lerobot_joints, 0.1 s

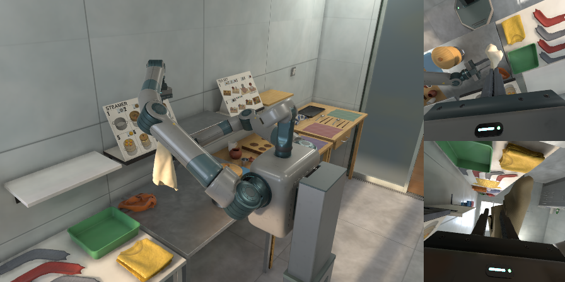R joints 96 26 -119 82 17 41 68, 669 75 306, -7 97 -24, -100 -7 0, 32. L joints 125 14 -96 61 -61 108 -143, 653 91 576, 0 0 -100, 21 98 0, 2. Torso joints 763. Base. Camera -455 1052 1126, 58 -71 -40, -77 -64 1
{"right_j1.pos": 96.4, "right_j2.pos": 25.7, "right_j3.pos": -118.6, "right_j4.pos": 81.8, "right_j5.pos": 17.1, "right_j6.pos": 40.5, "right_j7.pos": 68.5, "right_grip.pos": 25, "left_j1.pos": 124.7, "left_j2.pos": 14.1, "left_j3.pos": -96.1, "left_j4.pos": 60.6, "left_j5.pos": -61.2, "left_j6.pos": 108.2, "left_j7.pos": -142.8, "left_grip.pos": 1, "t1.pos": 763.4, "forward.pos": 0.0, "left.pos": 0.0, "turn_left.pos": 0.0}

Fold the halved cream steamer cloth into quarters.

{"right_j1.pos": 96.4, "right_j2.pos": 25.7, "right_j3.pos": -118.6, "right_j4.pos": 81.8, "right_j5.pos": 17.1, "right_j6.pos": 40.6, "right_j7.pos": 68.5, "right_grip.pos": 1, "left_j1.pos": 124.7, "left_j2.pos": 14.1, "left_j3.pos": -96.1, "left_j4.pos": 60.6, "left_j5.pos": -61.2, "left_j6.pos": 108.2, "left_j7.pos": -142.9, "left_grip.pos": 0, "t1.pos": 763.4, "forward.pos": 0.0, "left.pos": 0.2, "turn_left.pos": 0.0}
